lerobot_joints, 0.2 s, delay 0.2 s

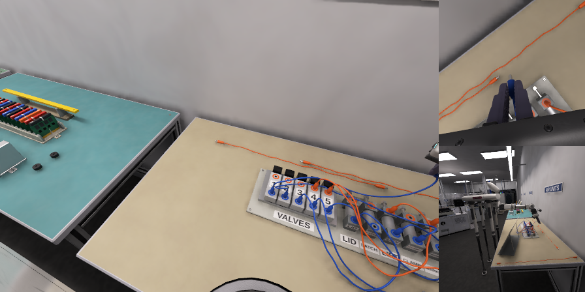R joints 79 108 -96 85 -85 63 31, 790 -383 172, 41 -18 -89, -41 -91 0, 10. Torso joints 656. Base. Camera 246 32 593, 67 29 -69, 39 -92 0
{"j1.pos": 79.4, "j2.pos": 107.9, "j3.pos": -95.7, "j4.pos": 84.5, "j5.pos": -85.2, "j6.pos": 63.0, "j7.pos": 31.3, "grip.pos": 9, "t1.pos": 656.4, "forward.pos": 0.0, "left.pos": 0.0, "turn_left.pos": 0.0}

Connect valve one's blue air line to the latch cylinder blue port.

{"j1.pos": 76.5, "j2.pos": 107.8, "j3.pos": -92.6, "j4.pos": 79.5, "j5.pos": -72.2, "j6.pos": 81.7, "j7.pos": -2.0, "grip.pos": 0, "t1.pos": 656.4, "forward.pos": -0.1, "left.pos": 0.0, "turn_left.pos": 0.0}
